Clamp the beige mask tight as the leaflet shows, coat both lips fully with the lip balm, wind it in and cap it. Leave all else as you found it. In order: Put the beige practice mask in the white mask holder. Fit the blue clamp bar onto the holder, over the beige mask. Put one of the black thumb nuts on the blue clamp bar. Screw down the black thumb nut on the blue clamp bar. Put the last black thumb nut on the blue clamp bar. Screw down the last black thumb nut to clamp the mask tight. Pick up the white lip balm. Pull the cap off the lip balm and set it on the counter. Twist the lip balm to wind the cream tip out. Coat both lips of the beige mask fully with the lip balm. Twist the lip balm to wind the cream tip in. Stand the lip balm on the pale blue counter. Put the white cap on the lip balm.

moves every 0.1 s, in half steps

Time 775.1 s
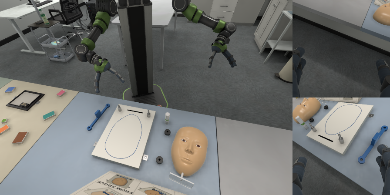C546 R448628397536561429407515465126t500425646i512574647m488574647e439560503 L612628434503557418400495492126t500575645i512426647m488426647e556560511

R499498502 L499498502
B502501498
B509505493
B518509485
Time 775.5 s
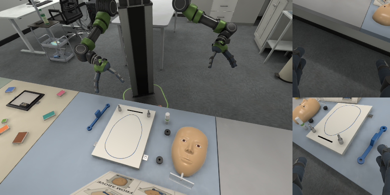C546 R447628396536561429407515466126t500425646i512574647m488574647e440560502 L612627432503557418400495493126t500575645i512426647m488426647e556560510

B528514477
B536518470
B544522464
B551524459
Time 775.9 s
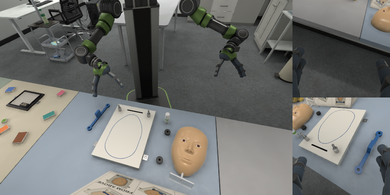C546 R447628386529561426404515475126t500425646i512574647m488574647e448560494 L614628406495557418400495502126t500575645i512426647m488426647e565560492

B557527454
B561528451
B563530448
B564530447
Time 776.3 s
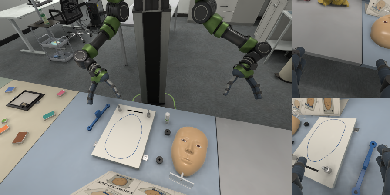C546 R445628370518561423402515489126t500425646i512574647m488574647e460560477 L613628366483558420402495517126t500575645i512426647m488426647e576560459

B564530447
B563529448
R497500503 B561528451
B556526454
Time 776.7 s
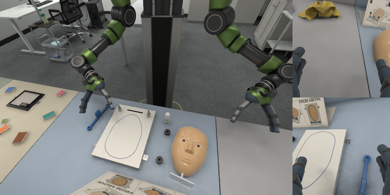C546 R439628354507561421401515503126t500425646i512574647m488574647e470560458 L605628325472558423405495531126t500575645i512426647m488426647e582560423

B550524459
B543521464
B535518471
B526513478
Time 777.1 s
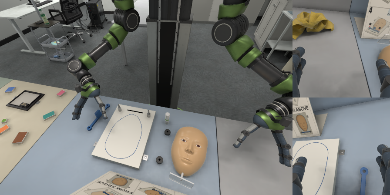C546 R434628344499561421402515513126t500425646i512574647m488574647e476560444 L597628300464558427409495540126t500575645i512426647m488426647e583560397

B517509485
B509504493
hold
hold
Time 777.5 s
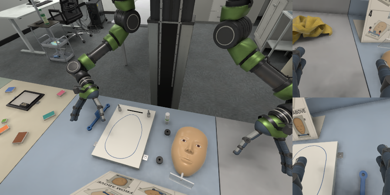C546 R433628343497561421402515515126t500425646i512574647m488574647e478560440 L595628295463558427409495542126t500575645i512426647m488426647e583560390

hold
hold
hold
hold
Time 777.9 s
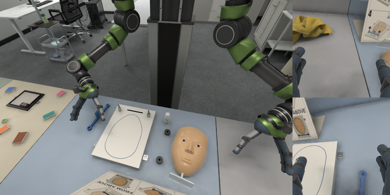C546 R433628343497561421402515515126t500425646i512574647m488574647e477560440 L594628295463558427409495542126t500575645i512426647m488426647e583560390

hold
hold
hold
R503498508496490507500t500506500i500494500m500494500 L492496509496510489500
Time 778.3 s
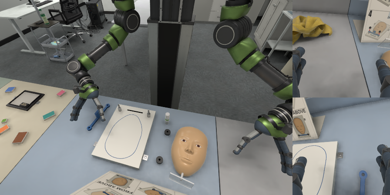C546 R433628343497561421402515515126t500425646i512573647m488573647e477560440 L594628295463558427409495542126t500575645i512426647m488426647e583560390

R508500515494478516500t500512500i500488500m500488500 L482496514493522478500
R513500525490462526500i500489500m500489500 L472496523488536460500
R516500533487450533500t500511499i500490499m500490499 L461496532484548449500
R521500540484438542500t500511500i500489500m500489500 L452494540480562437500
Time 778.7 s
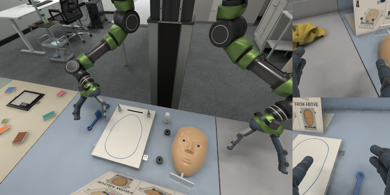C546 R435628346504557418400503497106t500438646i512561647m488561647e477560439 L591628298462561430418513556126t500575645i512426647m488426647e580561393

R524500545482430548500t500511500i500489500m500489500 L445492545477572429500
R526500549479424551500t500512500i500488500m500488500 L442490548477578426500
R527498551478420550500t500511500i500489500m500489500 L442490548475580425500
R527498551478418550500t500511500i500489500m500489500 L442490548477582426500
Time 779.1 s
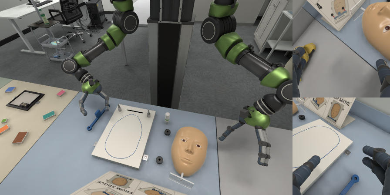C546 R440628354527550418416470454076t500453646i512546647m488546647e476561438 L580626306461569440468551580126t500575645i512426647m488426647e574561402

R529498549479418548500t500512500i500488500m500488500 L442490548478584428500
R527498548480418547500t500512500i500488500m500488500 L444488549479586431500
R527498548479418545500t500512500i500488500m500488500 L445488550480586432500
R526496547479418542500t500504499i500497499m500497499 L445488550480588435500
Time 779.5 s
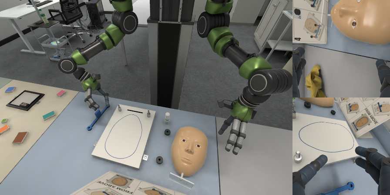C546 R445628362549551430456444429049t500467646i512532647m488532647e475561437 L570625314464579450531561573126t500575645i512426647m488426647e572560413

R526496547480418541500t500515496i500488497m500488497 L445490550482590436500
R525496544481424539500t500503500i500498500m500498500 L445490550482592436500
R524498540482430535500t500514497i500489498m500489498 L445490550483592437500
R522498533485440529500t500497501i500501501m500501501 L445490550482592439500
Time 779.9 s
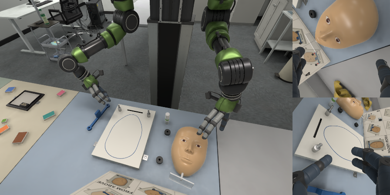C546 R449627370564557449502432427031t500477644i512525645m488525645e476560439 L561624323471587460582545537126t500575645i512426647m488426647e577559422

R516498527489448525500t500496501i500501501m500501501 L446490549482592442500
R513498522490458520500 L449492546484588446500
R510498516492468515500 L453492541485582450500
R508498509495480509500 L458494538489572455500
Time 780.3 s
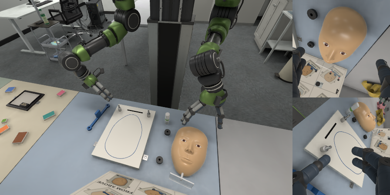C546 R451627373569562461526429434040t500471645i512527647m488527647e478560442 L553622330480591465598516488126t500575645i512426647m488426647e587557426

L465494533489562461500
L472496526491548471500
L480496520493536478500
L487498512496522486500
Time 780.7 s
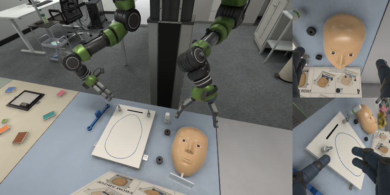C546 R452627374569562463529429435040t500471645i512528647m488528647e478560442 L548622334487593465592498461126t500575645i512426647m488426647e594556425

hold
hold
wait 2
Lt500502499i500498499m500498499
Lt500509496i500491496m500491496
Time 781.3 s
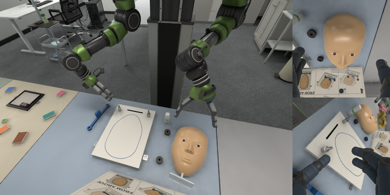C546 R452627374569562463529429435040t500471645i512528647m488528647e478560442 L548622334488593465591496458126t500576645i512425646m488425646e595556425

Lt500519489i500481489m500481489
Lt500524484i500476485m500476485
Lt500520485i500480486m500480486
hold
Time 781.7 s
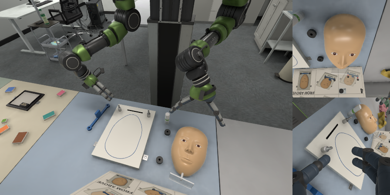C546 R452627374569562463529429435040t500471645i512528647m488528647e478560442 L548622334488593465591496458126t500600629i512401632m488401632e595556425

hold
hold
hold
L495504485510500498500i500499499m500499499
L491512465522502493500
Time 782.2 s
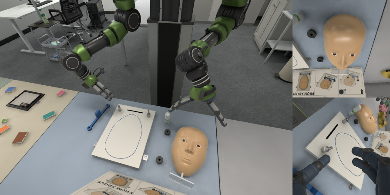C546 R452627374569562463529429435040t500471645i512528647m488528647e478560442 L548622334488593466591497458126t500603627i512398629m488398629e594556424

L482528439535502488500
L480542423544502483500
L481560422544500483500
L484574433541500483500
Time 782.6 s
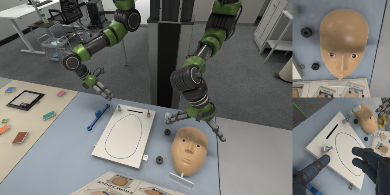C546 R452627374569562463529429435040t500471645i512528647m488528647e478560442 L545630322496599490590499457126t500603627i512398628m488398628e579561409

L490582460528500490500
R502498504 L497582482515500495500
L501578498
L502570504
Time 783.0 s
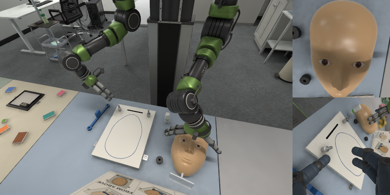C546 R452627374569562463529429435040t500471645i512528647m488528647e478560442 L544644318500600501590501457126t500603627i512398628m488398628e571561396

L500560503
L500550500
L500540500
L500530500t500495503i500505503m500505503
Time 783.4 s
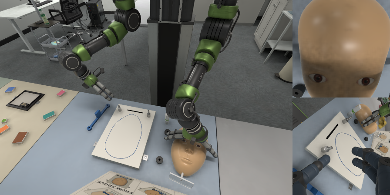C546 R452627374569562463529429435040t500471645i512528647m488528647e478560442 L544652318499600500590501457126t500603627i512398628m488398628e569561393

Lt500494504i500506504m500506504
Li500506503m500506503
Lt500495503i500506503m500506503
Lt500495503i500506503m500506503
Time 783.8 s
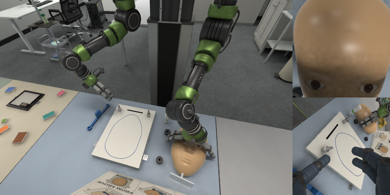C546 R452627374569562463529429435040t500471645i512528647m488528647e478560442 L544654318499600500590501457126t500597631i512406634m488406634e569560392

L502500501t500495503i500505504m500505504
Lt500495504i500505504m500505504
Lt500494504
Li500506504m500506504
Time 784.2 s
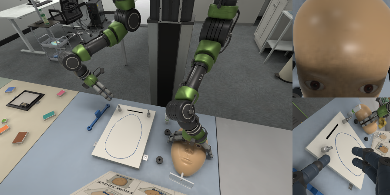C546 R452627374569562463529429435040t500471645i512528647m488528647e478560442 L544654318499600500590501457126t500590636i512412638m488412638e569560392

Lt500495504i500506504m500506504
hold
Lt500497502i500505503m500505503
Lt500495503i500505503m500505503
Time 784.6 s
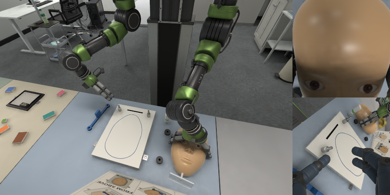C546 R452627374569562463529429435040t500471645i512528647m488528647e478560442 L544654318499600500590501457126t500586639i512418642m488418642e569560392

Lt500494504
Lt500496503i500504503m500504503
Lt500499500i500501500m500501500
Lt500495502i500505502m500506502
Lt500489504i500509503m500509503
Lt500487505i500510504m500510504
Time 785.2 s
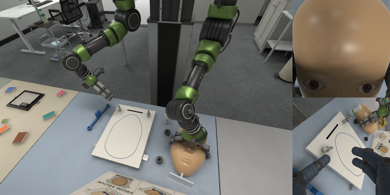C546 R452627374569562463529429435040t500471645i512528647m488528647e478560442 L544654318499600500590501457126t500582641i512421643m488421643e569560392

hold
Lt500490504m500510504
Li500510504
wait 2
L497482500500496500500
L492464501499490502500
L474454499498474506500
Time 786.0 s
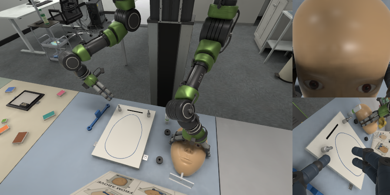C546 R452627374569562463529429435040t500471645i512528647m488528647e478560442 L544653318499600500591501458126t500580641i512422644m488421643e569561393

L457454500498456511500
L441460501498438514500
L431464500498426514500
L425470500497420513500
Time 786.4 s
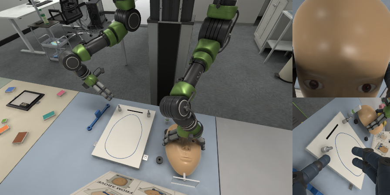C546 R452627374569562463529429435040t500471645i512528647m488528647e478560442 L535645318493600497599507488126t500581641i512422644m488421643e567560390

L422472501498418511500
L419474501498416509500
L418476500499416507500
L416480501499416504500
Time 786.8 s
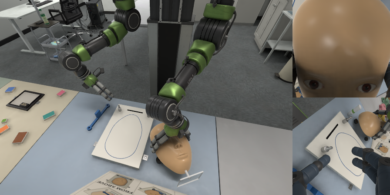C546 R452627374569562463529429435040t500471645i512528647m488528647e478560442 L523642318490599492595512529126t500581641i512422644m488421643e560558383

L414484501499416504500
L412488503499416504500
L411490504499416504500
L411492504500416506500
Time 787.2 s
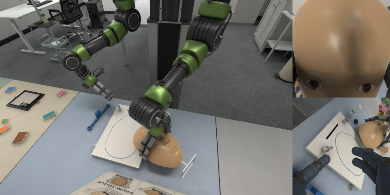C546 R452627374569562463529429435040t500471645i512528647m488528647e478560442 L507639317494599486566515574126t500581641i512422644m488421643e552554375

L412492506500416506500
L412490506500416506500
L413488508502416504500
L413486508502416504500
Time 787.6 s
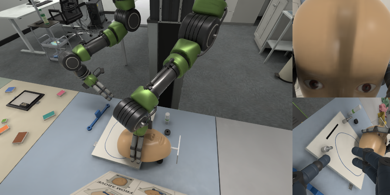C546 R452627374569562463529429435040t500471645i512528647m488528647e478560442 L492638318499599484523516596126t500581641i512422644m488421643e544550369

L417486510503416505500
L421488511503414505500
L429490514503414505500
L440492519502414507500
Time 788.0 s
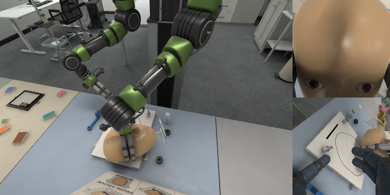C546 R451627374569562463529429435040t500471645i512528647m488528647e478560442 L478637319504599486475514596126t500581641i512422644m488421643e538546366

L451496526502416507500
L464502535502416507500
L477506541502418510500
L490506547504422511500
